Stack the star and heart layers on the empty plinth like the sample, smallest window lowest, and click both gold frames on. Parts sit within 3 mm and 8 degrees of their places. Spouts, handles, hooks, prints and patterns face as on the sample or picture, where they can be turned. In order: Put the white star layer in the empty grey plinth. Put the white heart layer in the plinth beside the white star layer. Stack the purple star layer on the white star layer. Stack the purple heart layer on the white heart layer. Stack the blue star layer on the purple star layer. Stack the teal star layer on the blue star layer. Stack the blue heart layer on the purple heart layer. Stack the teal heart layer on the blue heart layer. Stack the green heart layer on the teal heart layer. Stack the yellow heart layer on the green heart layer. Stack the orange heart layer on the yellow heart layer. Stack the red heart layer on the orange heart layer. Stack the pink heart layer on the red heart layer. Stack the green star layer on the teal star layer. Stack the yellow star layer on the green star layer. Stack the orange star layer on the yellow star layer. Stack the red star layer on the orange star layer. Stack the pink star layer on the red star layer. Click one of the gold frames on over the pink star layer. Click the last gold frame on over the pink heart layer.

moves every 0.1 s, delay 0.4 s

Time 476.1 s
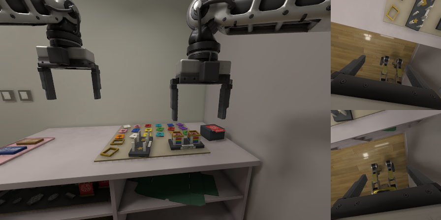C511 R520516316500600500599500514110e575480274 L434505329500600500599500514110e425484266 E493511

hold
R500498500 L500498500
R500494500e500494500 L500494500e500494500
R500487500e500486500 L500487500e499486499
R500481500e500480500 L500481500e499480499
R500476500e499479500 L500476500e502479501
R500474500e498478500 L500473500e507478502
R500476500e499478500 L500476500e505478501
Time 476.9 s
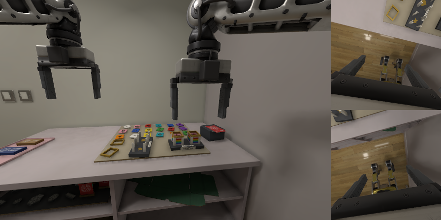C511 R520516316500600500599500514110e575480274 L434505329500600500599500514110e426485266 E493511

R500479500e500479500 L500479500e501479500
R500480500e500480500 L500480500e500479500
R500479500e500480500 L500479500e501479500
R500479500e500479500 L500478500e502479500
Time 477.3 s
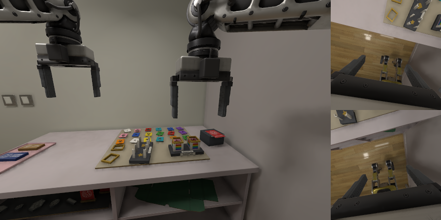C511 R520514316500600500599500514110e575480274 L434503329500600500599500514110e427485266 E493511

R500479500e500479500 L500479500e501479500
R500480500e500479500 L500480500e500479500
R500480500e501480500 L500481500e498480500
R500480500e501480500 L500480500e499480500
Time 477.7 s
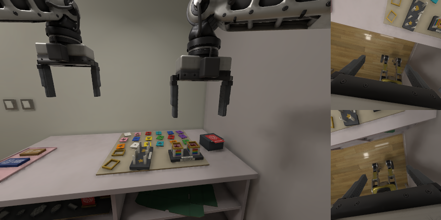C511 R520514316500600500599500514110e575480274 L434503329500600500599500514110e427485266 E493511

R500481500e501480500 L500480500e498480500
R500481500e500479500 L500480500e498480500
R500481500e501479500 L500481500e496481501
R500484500e502480500 L500485501e493480499
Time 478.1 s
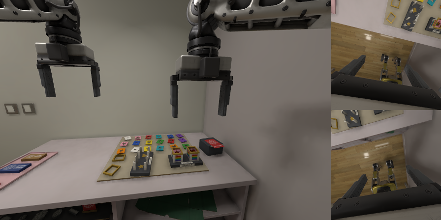C511 R520514316500600500599500514110e575480274 L434503329500600500599500514110e427485266 E493511

R500491500e502486500 L500491500e494485498
L500497500
hold
hold
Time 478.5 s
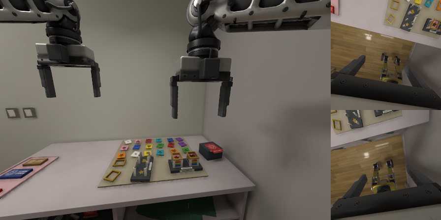C511 R520515316500600500599500514110e575481274 L434504329500600500599500514110e427485266 E493511

hold
R500499500
B507500496
B521500489
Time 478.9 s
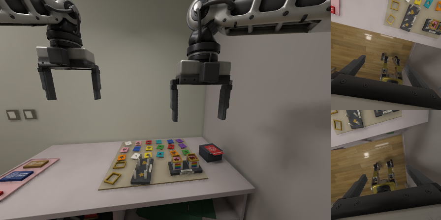C511 R520516316500600500599500514110e576480274 L434505329500600500599500514110e425484266 E493511

B537499480
B548499474
B552499473
B547499476
L500499499 B535499482
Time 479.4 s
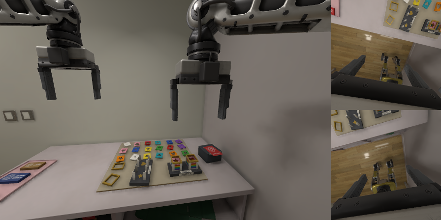C511 R520516316500600501599500514110e575480275 L434505329500600501599500514110e425484267 E493511

B518500490
B509500503
B514500521
L498499499 B530501539
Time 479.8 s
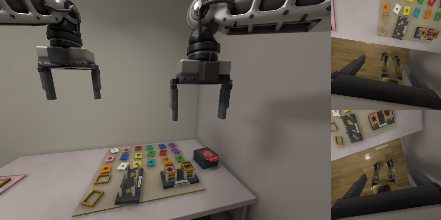C511 R520516316500600500599500514110e576479273 L434505329500600500599500514110e425484265 E493511

R498502505 L497503504 B545502554
B554503563
B557503566
B554503563
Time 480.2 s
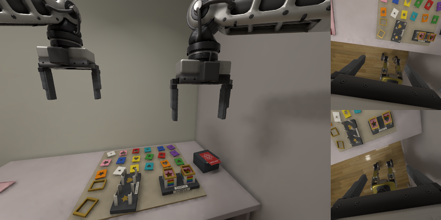C511 R520516316500600501599500514110e575480275 L434505329500600500599500514110e425485267 E493511

L500499499 B546502554
B533502540
B518501522
L502498497 B505500510
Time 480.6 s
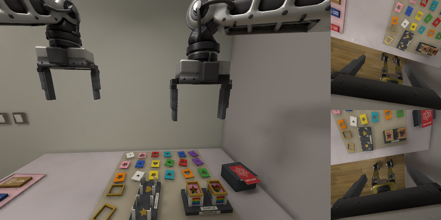C511 R520516316500600500599500514110e575480274 L434505329500600500599500514110e425484265 E493511

B499500513
B498500527
B499500543
L497501500 B500500555
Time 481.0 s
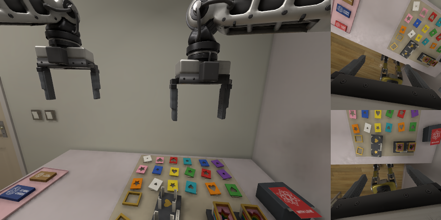C511 R520516316500600500599500514110e576479273 L434506329500600500599500514110e425484265 E493511

R499500500 B501500565
B501500571
L499500500 B500500574
B500500574
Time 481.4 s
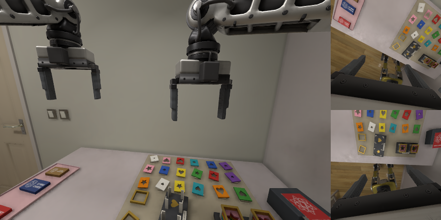C511 R520516316500600500599500514110e575480274 L434505329500600500599500514110e425484266 E493511

B500500570
B500500562
B500500552
B500500540
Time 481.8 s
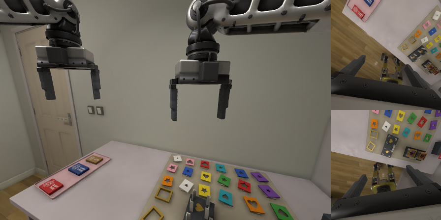C511 R519516316500600500599500514110e575479274 L434505328500600500599500514110e425484265 E493511

L501500500 B500500526
R501500500 L502500501
R502500500
hold
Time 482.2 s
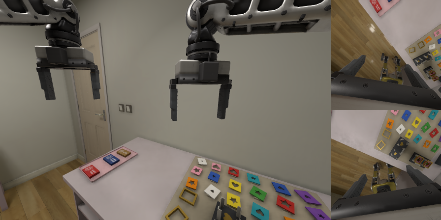C511 R519516316500600500599500514110e575479274 L434505328500600500599500514110e425484265 E493511

hold
hold
E498501
E482512
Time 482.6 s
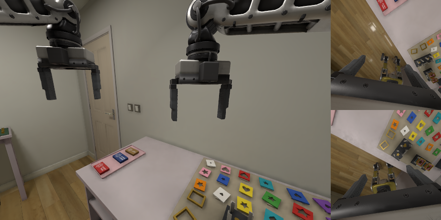C511 R520516316500600500599500514110e575480274 L434505329500600500599500514110e425484266 E493511

E453532
E418555
E391574
E378582
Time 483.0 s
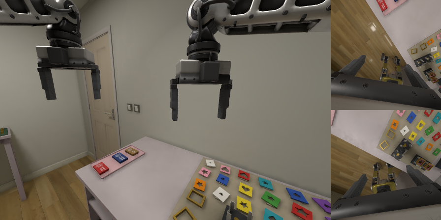C511 R520516316500600500599500514110e575480274 L434505329500600500599500514110e425484266 E493511

E383578
E406563
E441540
hold
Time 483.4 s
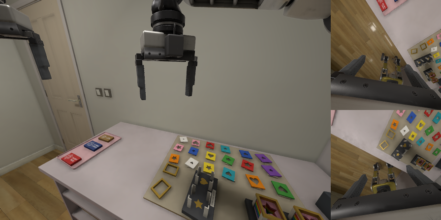C522 R495512318500600500592500540110e560475293 L409501307500600500592500540110e417480244 E477522

hold
hold
hold
hold
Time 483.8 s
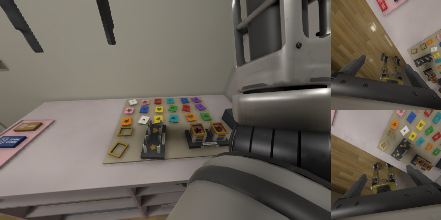C538 R457505310500600500566500575110e527469314 L384495264500600500566500575110e418474210 E452539

hold
R504506511500503500500
R509513523500506500500
R514520536500509500500
R516523544500510500500e517519526
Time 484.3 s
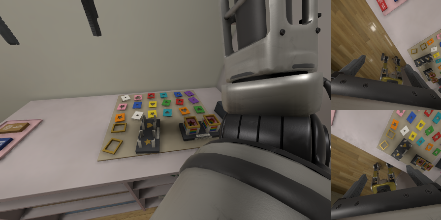C540 R454505309500600500563500577110e523468316 L382494260500600500563500577110e418473208 E450540

R518526548500511500500e518522526
R519527549500512500500e518520521
R519527549500513500500e517523521
R519526548500512500500e515525521
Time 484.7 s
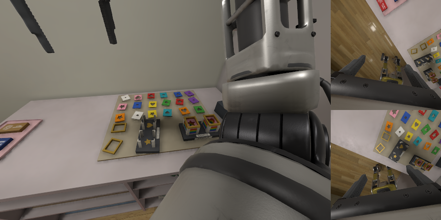C540 R458511320500600500571500571110e527471320 L382494260500600500563500577110e418473208 E450540

R519526547500512499500e514522517
R518525545501511499500e511517512
R514520535501509500500e508512508
R510513524501506500500
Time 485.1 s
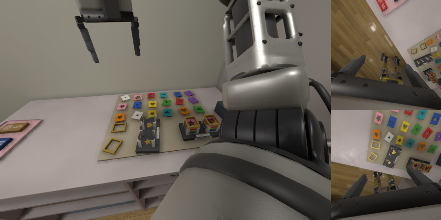C540 R466522341500600499582501557110e535481331 L382494260500600500563500577110e418473208 E450540

R505506512
R501502504500501500500
hold
hold
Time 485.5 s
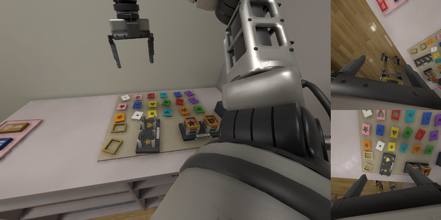C540 R472532358500600500590500544110e540489336 L382494260500600500563500577110e418473207 E450540

R511507504501502500500e512511505
R523515510502504501500e525520508
R535523515502506501500
R540525517503508501500e538531505
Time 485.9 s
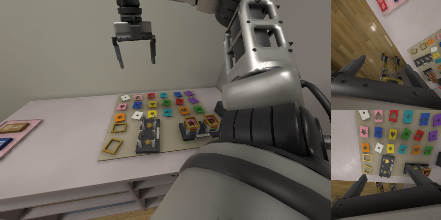C540 R473533360500600500590500543110e540490337 L382494260500600500563500577110e418473208 E450540

R542527518503508501500
R542527518503508501500
R542527518503508501500e534537497
R542527518504509501500e531539495
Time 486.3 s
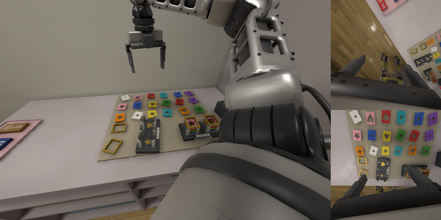C540 R484540365499600503593500537110e549497340 L382494260500600500563500577110e418473207 E450540

R542528519504508500500e529538492
R543528519503508500500e526536489
R543527519503508500500
R542527518504508500500
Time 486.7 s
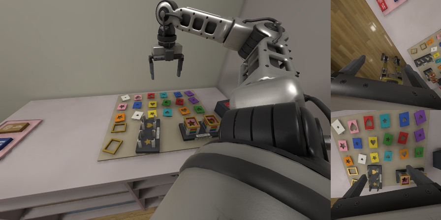C540 R501551373497600507597501525110e565512340 L382494260500600500563500577110e418473208 E450540

R542527518504508500500
R543527518503509500500e519521483
R543527518503509500500e516518483
R542526518504508499500
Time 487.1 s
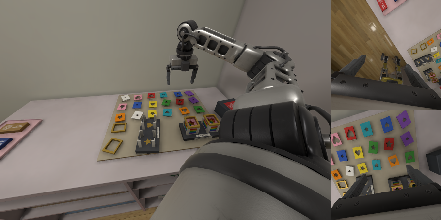C540 R520563381498599513599500513110e576527335 L382494260500600500563500577110e418473208 E450540

R535522516504507500500
R528518512502505499500
R515510506501503499500
R505503502
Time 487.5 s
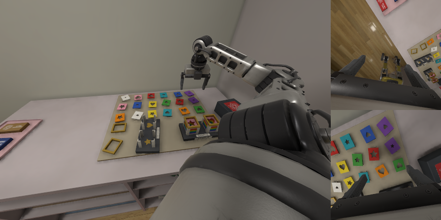C540 R538575389499598517600500501110e585538328 L382494260500600500563500577110e418473208 E450540

hold
hold
hold
B500500507
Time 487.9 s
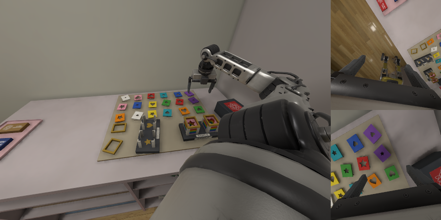C540 R547581393502598520600500494110e588542324 L382494260500600500563500577110e418473207 E450540

B500500518
R499500500 B500500532
R498500500 L499500499 B500500545
B500500556
R499499500 B500500565
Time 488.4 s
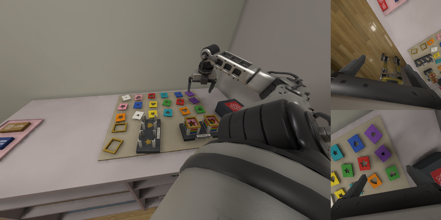C540 R547581393502598520600500494110e588542324 L382494260500600500563500577110e418473208 E450540

R499499500 L500500499 B500500572
R499500500 B500500576
L500500499 B500500577
B500500576
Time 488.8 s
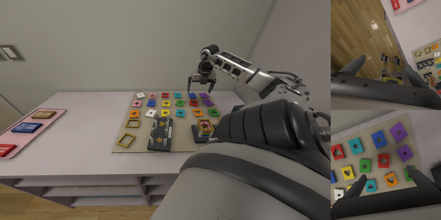C540 R547581393502598520600500494110e590542323 L382494260500600500563500577110e418473209 E450540

B500500573
B500500567
B500500559
R501500500 B500500549
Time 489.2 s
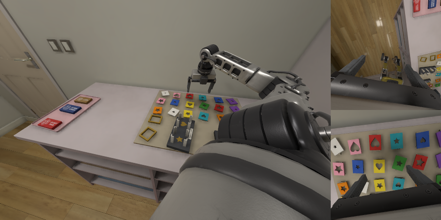C540 R547581393502598520600499494110e590542323 L382494260500600500563500577110e418473209 E450540

B500500537
R501500500 L500500501 B500500524
R501500500 B500500511
R502500500 L501500502
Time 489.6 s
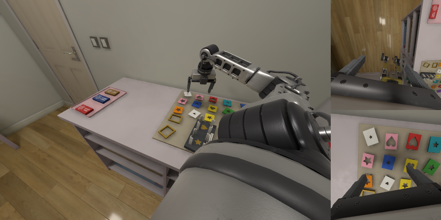C540 R547581393502598520600499494110e589542323 L382494260500600500563500577110e418473209 E450540

hold
hold
hold
R504506514500500500460
